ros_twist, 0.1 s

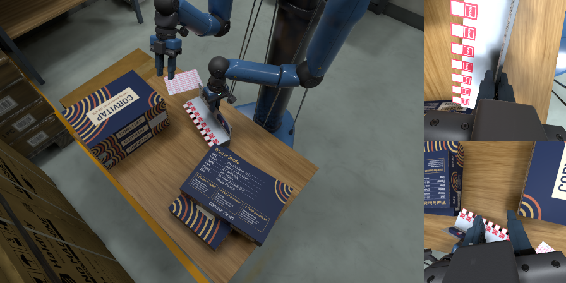R 449 -148 1007, 40 24 -88, 33 -94 -10, 36. L 315 -45 782, 9 -3 -100, -96 26 -10, 9. Base. Camera 807 444 1694, -35 -36 -86, -70 71 -1

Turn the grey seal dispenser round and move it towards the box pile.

right_twist: {linear: {x: 0.000, y: 0.000, z: 0.000}, angular: {x: 0.00, y: 0.00, z: 0.00}}
right_gripper: {position: 0.036}
left_twist: {linear: {x: 0.002, y: 0.001, z: -0.031}, angular: {x: 0.02, y: 0.04, z: -0.04}}
left_gripper: {position: 0.036}
cmd_vel: {linear: {x: 0.000, y: 0.000}, angular: {z: 0.00}}
